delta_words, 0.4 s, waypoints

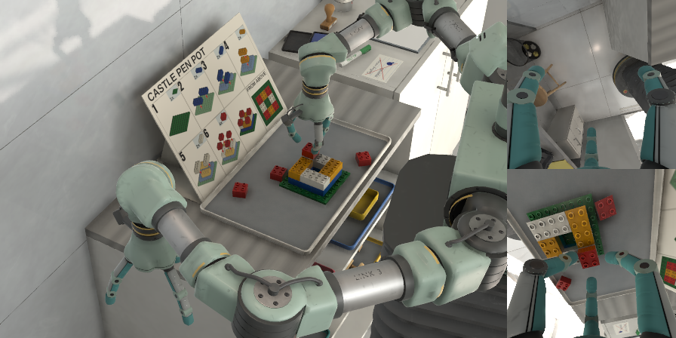R 134 1277 1588, -1 100 5, -23 -5 97, 47, tips 0 -32 147, 28 16 146, -26 15 146. L -170 1112 971, 0 100 0, 31 0 95, 142, tips 0 82 147, 71 -41 147, -71 -41 147. Base. Camera 2171, 0 65 76, 100 0 0

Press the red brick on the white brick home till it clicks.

R left 10 down 3 away 37 tipaway 4 tipleft 1 open 24t500488500i510506500m489506500 L right 0 tipaway 0 B500500500
